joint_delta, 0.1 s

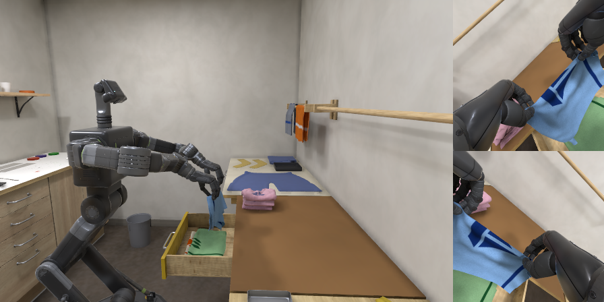R joints 94 34 -105 117 31 -73 94, 506 -76 979, 27 2 -96, 96 7 27, 0, tips 17 44 121, 21 58 125, 4 58 125, -13 53 122, -28 55 110. L joints 64 44 -69 119 30 -69 58, 505 104 980, 26 -8 -96, -92 27 -27, 0, tips 17 -44 122, 21 -59 125, 4 -57 125, -12 -53 122, -27 -55 109. Torso joints 321. Base. Camera 656 -1221 1390, -7 98 -18, 100 7 -1

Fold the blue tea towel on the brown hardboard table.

R532504525502546492472500t500510496i499490497m500496498r500500500l500501500 L533498522502543479485500t501488495i499511496m500505498r500500500l500500500 B500500500
